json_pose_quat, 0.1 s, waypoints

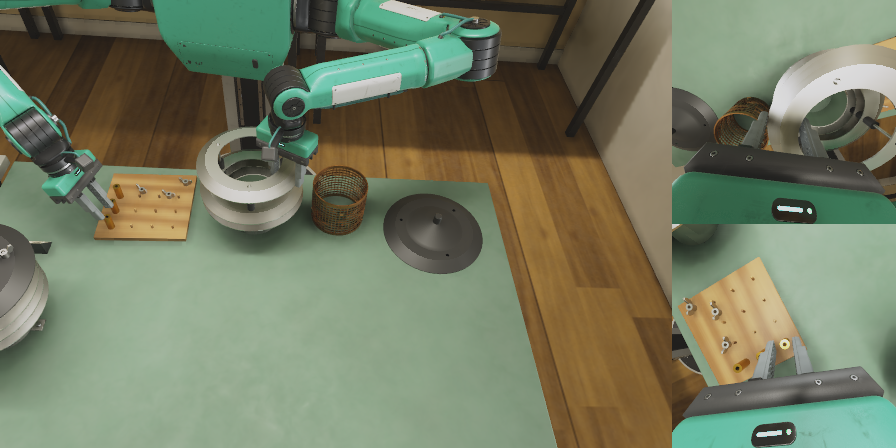R 574 -175 75, 6 38 -93, 99 -17 -1, 25. L 507 215 185, -1 0 -100, -35 -94 0, 47. Camera 1215 336 945, -62 -1 -79, -11 99 8
{"right": {"position": [0.574, -0.175, 0.075], "rotation": [0.128, -0.750, -0.632, -0.145], "gripper": 0.025}, "left": {"position": [0.507, 0.215, 0.185], "rotation": [0.001, 0.984, -0.176, -0.004], "gripper": 0.047}}

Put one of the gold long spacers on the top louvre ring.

{"right": {"position": [0.573, -0.175, 0.051], "rotation": [0.128, -0.749, -0.634, -0.143], "gripper": 0.026}, "left": {"position": [0.507, 0.215, 0.147], "rotation": [0.004, 0.984, -0.176, -0.005], "gripper": 0.037}}
